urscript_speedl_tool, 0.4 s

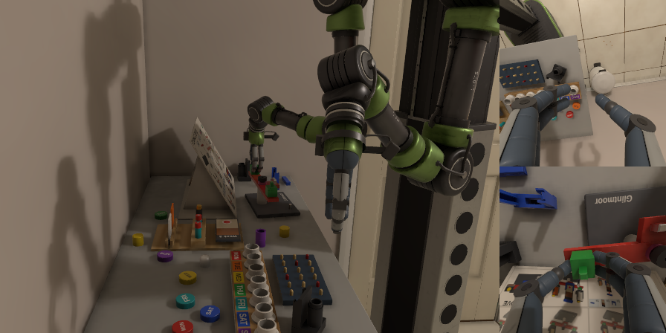R 30 464 1583, 0 100 -3, 21 -3 -98, 27, tips 0 -22 145, 12 22 146, -12 22 146. L 148 277 668, 0 100 0, -17 0 -98, 36, tips 0 27 146, 12 -26 147, -12 -26 147. Base. Camera 578, 1 28 96, 100 -2 0

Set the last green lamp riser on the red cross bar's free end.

speedl(in_tool([0.000, 0.000, -0.001, 0.00, 0.00, 0.00]), a=5) # right
rq_move(170) # right
set_thumb([0.000, -0.060, 0.011]) # right
set_index([0.000, 0.059, 0.012]) # right
set_middle([0.000, 0.054, 0.010]) # right
speedl(in_tool([0.000, 0.000, 0.000, 0.00, 0.00, 0.00]), a=5) # left
rq_move(182) # left
set_thumb([0.000, 0.000, 0.000]) # left
set_index([0.000, 0.000, 0.000]) # left
set_middle([0.000, 0.000, 0.000]) # left
set_base([0.000, 0.000, 0.000])
